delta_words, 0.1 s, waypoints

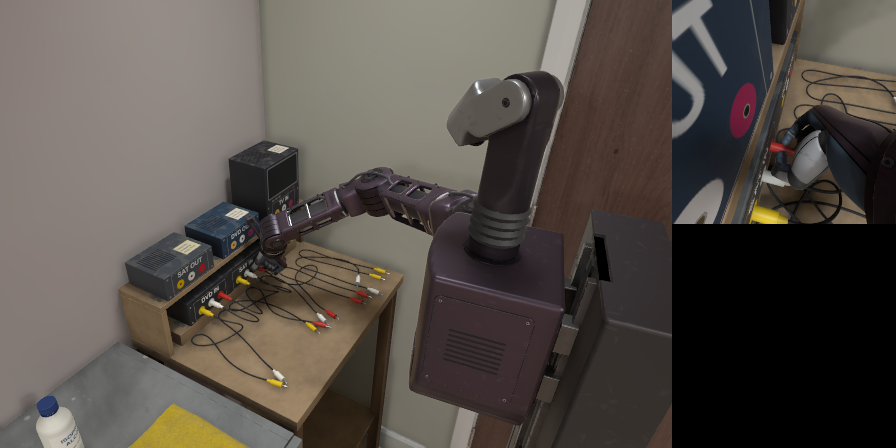R -183 769 1035, -60 80 2, 56 40 72, 3, tips 14 28 91, 15 48 93, 6 38 53, -8 36 47, -18 35 42. Base. Camera 1619, 1 51 86, 100 -3 0

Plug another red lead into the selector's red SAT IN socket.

R down 1 tipaway 0 open 11t501493500i499509499m500500505r500497503l500498504 B500500500
